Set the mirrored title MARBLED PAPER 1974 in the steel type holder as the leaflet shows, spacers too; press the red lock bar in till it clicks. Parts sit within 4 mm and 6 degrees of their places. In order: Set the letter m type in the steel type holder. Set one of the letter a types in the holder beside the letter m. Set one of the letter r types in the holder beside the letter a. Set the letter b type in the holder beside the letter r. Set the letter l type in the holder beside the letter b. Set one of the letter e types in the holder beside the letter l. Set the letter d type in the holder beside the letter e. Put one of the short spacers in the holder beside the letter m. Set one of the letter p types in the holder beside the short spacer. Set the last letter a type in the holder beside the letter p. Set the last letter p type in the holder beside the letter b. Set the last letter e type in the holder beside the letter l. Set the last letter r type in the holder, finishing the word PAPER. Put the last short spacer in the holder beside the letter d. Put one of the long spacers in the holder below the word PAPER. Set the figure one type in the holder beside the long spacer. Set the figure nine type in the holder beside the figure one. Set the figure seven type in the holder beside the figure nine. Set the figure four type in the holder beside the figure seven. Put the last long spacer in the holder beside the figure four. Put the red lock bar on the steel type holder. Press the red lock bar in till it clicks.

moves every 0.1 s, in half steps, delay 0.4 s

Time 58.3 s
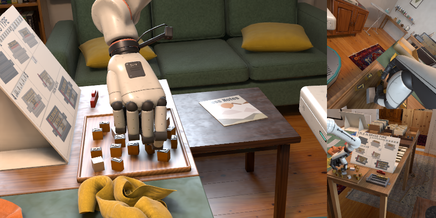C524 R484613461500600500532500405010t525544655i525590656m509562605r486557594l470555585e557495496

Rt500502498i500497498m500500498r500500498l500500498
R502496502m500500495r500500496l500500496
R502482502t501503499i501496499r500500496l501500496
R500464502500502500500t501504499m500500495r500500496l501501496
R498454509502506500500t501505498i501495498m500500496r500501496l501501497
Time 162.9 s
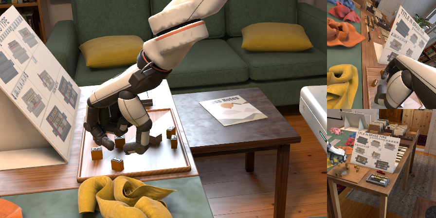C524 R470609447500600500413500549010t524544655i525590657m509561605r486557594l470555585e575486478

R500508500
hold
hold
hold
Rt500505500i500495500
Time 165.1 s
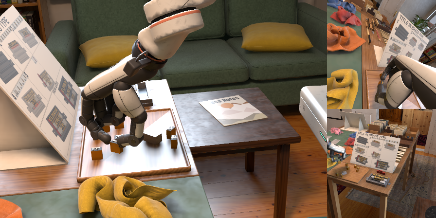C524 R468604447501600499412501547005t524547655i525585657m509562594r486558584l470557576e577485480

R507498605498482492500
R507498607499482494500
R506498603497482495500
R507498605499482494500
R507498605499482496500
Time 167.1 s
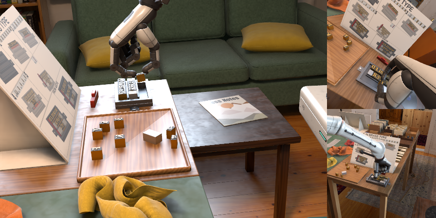C524 R475605547519598499402519490006t525547655i525585657m509564589r486560579l469559572e576485516

R502498500500498500500
hold
hold
R502510502500498500500
R502520502498494500500
R502522502
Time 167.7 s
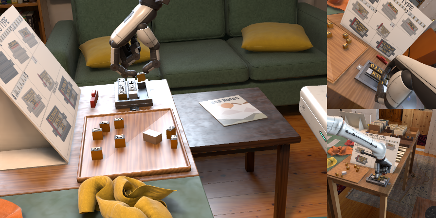C524 R475605548519598500402519489006t525547655i525585657m509564589r486560579l469559572e575485517

R500516502500498502500
R502508500500500510500
R504502499498500519500
R508500500497500525500
R507502503495500527500
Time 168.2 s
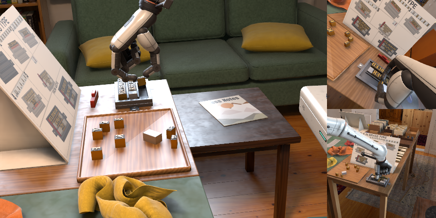C524 R475609548519598500403519486006t525547655i525585657m509564589r486560579l469559572e573487518

R507502505496500521500
R505502507499500515500
R502502508498502502500
R500502508501500494500t500506497i501494498
R499500504501500494500t500502499i500498499
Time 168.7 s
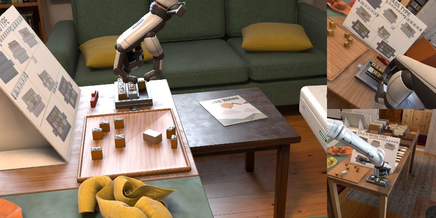C524 R475610548503600498401502485006t525547655i525585657m509564589r486560579l469559572e578485518

Rt500499500i500501500
Ri500502500
Rt500498500i500503500
Rt500497500i499504500
hold
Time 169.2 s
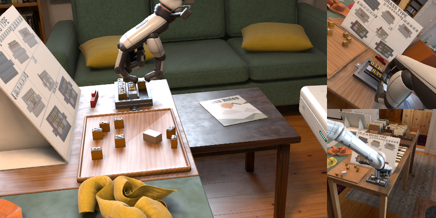C524 R475611550500600498401500486006t525547655i525585657m509564589r486560579l469559572e578485519

Ri499503501
hold
hold
hold
R500486500
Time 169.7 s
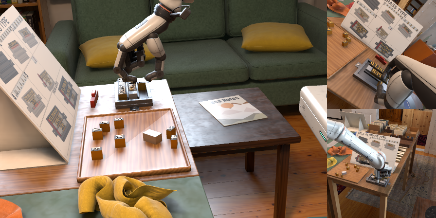C524 R475611550500600498401500486011t525544655i525588656m509564589r486560579l469559572e578485519

R500472498
R498468488502500498500m500499505r500499502l501498503
R495474476501500496500m500499508r500499505l500498505
R487482454503502493500t500501500i500499500m500499508r500496507l501497508
R478486433502504491500m500500509r500498509l501498507
R473490414504504489500m500500508r500500506l500500504
R470494400504504487500m500498505r500501505l500500502
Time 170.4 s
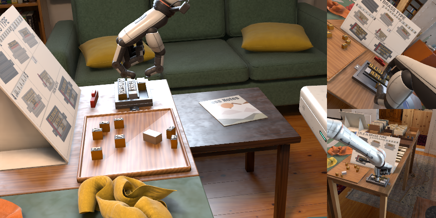C524 R474607549501600498401500486012t525543655i525590657m509564590r486560580l469559573e580484518

R469498396502506489500m500500503r500500503l501500502
R469498396502506491500m500500502r500500503l501500502
R469498396501506494500r500500502l501500502
R469502398501506494500l500499502
R474510409499506496500
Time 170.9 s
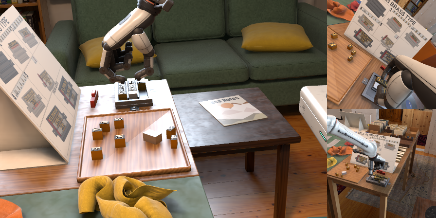C524 R468604530510600500401510489010t525544655i525589657m509562603r486558590l469556581e578483510

R478514423
R484514440498502500500
R487514458500502500500
R493510475
R497504486498502502500
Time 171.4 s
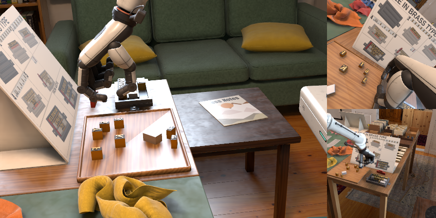C524 R459605500517598501402517495010t525544655i525589657m509562605r486558594l469555585e570486501

hold
R502500500
hold
hold
hold
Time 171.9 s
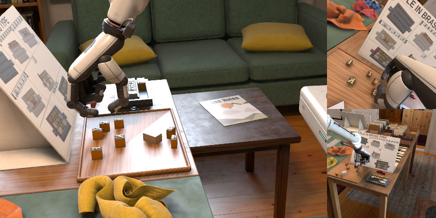C524 R456608491518598501402518496010t525544655i525589657m509562605r486558594l469555585e567488498

R503502485
R502506471
R501516475
R502522489500502500500
R504520497
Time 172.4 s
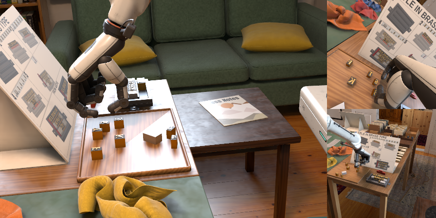C524 R456609491517599500402517497010t525544655i525589657m509562605r486558594l469555585e567488498

R502512500t500503500i501496500
R500506500t500505500i501494500
R502502502
R502498502t500499499i500499499
Rt500501498i500497497m500500499r500500499l501501499
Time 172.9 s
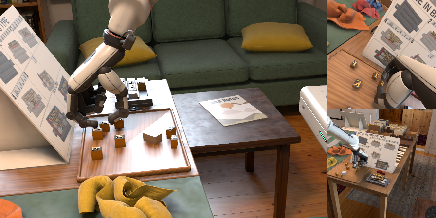C524 R456613486517598500402517498010t525544655i525589657m509562605r486558594l469555585e565489497

Rt500504497i501494496m500500496r500500496l501501496
R502494502t500507497i501493497m500500495
R502480502m500500495r500500496l501501496
R502464502i501493497m500500495r500500496l501501496
R501454504500506500500t501508497m500500496r500500496
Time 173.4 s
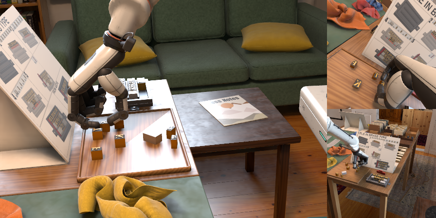C524 R456614486517598500402517498006t525546654i525585656m509562604r486558593l470556584e565489497

R504454509500514498500t501505498i501495498m500500496r499501496l500501497
R506464519499524496500m500500496r499501496l500501497
R507476527499534496500m500500496r499501496l500501497
R509488535499544494500t500506498i501494498m500500496r500501496l500501497
R512492540499554494500t500507498i501493497m500501496r500501497l500501497
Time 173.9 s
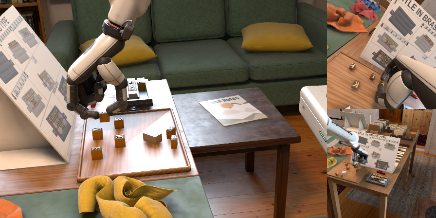C524 R457607487517598499402517501006t524546654i525585657m509562597r486558586l470557578e568487497

R513498542499558494500t500508497r500502498
R515500542499556494500t501508497m500502498r500502498
R515500542498556492500i502492496
R515500544499558494500
R515500542499556496500
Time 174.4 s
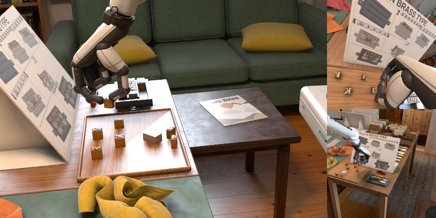C524 R459602495519598489410522539006t524546655i525585657m509563590r486559581l469559573e571486497

R515500542497554496500
R516500542497556496500
R516500542497556496500
R516500540497556496500
R518500539497556496500
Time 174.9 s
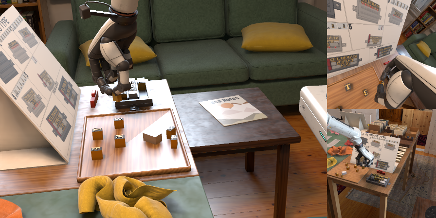C524 R462602505514596476444527578006t525547655i526585657m509564589r486560580l469559572e570486498

R518500541497556496500
R516500540496556499500
R518500537498556500500
R520500537498554498500
R518500537498556498500
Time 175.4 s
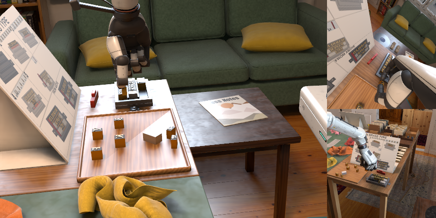C524 R466602516501595468492532595006t525547655i526585657m509564589r486560580l469559572e568487501

R516500538498556500500
R517500535498556500500
R517498535498554500500
R515500534500554500500
R517500535500556500500
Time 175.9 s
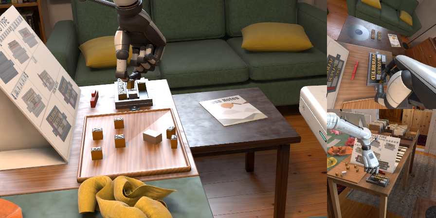C524 R469602527483594470542535584006t525547655i526585657m509564589r486560580l469559572e565489504

R517500533498556500500
R515500534498554500500
R512506530500548498500
R511510524500540498500
R510508518500530500500
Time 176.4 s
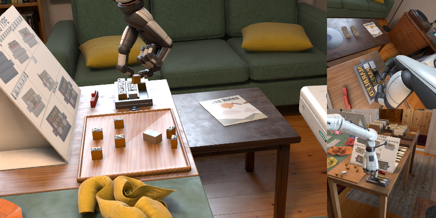C524 R473603537468593482579536550006t525547655i526585657m509564589r486560580l469559572e563491508

R509508515500522500500
R506506509500514500500
R503502504500508500500
Rt501507497i500493497r499501499
Rt501505498i500495498
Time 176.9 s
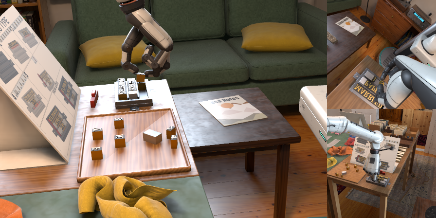C524 R475605545464593495592536516006t525547655i526585657m509564589r486560580l469559572e561493512

Rt501504498i500496498m500500501r499500501l500500501
Rm500499502
Rm500499503r500499502l501499502
hold
hold
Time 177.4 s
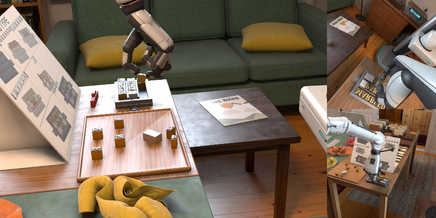C524 R476606546464593497593536511006t525547655i525585657m509564589r485561579l469559572e560494513

hold
hold
R502498498
hold
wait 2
R500510502500496500500
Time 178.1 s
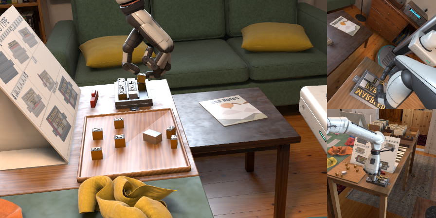C524 R476605546464593497593536511006t525546655i525585657m509563592r486560582l469558574e560494513

R500520502502494502500
R502524502502496502500
R502516502500498500500
R500508502500498492500t500505498i501495498
R498502502503500483500m500500499r500501499
R496502501504500477500l500501499
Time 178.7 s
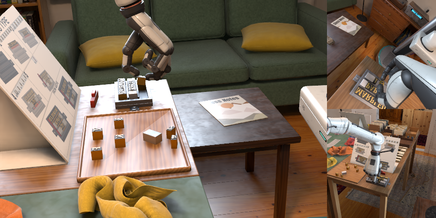C524 R475608546464593497592536513006t525546655i525585657m509563592r486560582l469558574e559494513

R496502501503500473500t500506498i501494497m500501498r500501498
R496504503504502477500t500507498i501493497l500501499
R497506505502500487500t500508497
R499506506500500500500i502492496m500500499l501500499
R502504508499500506500t500506497i501494497
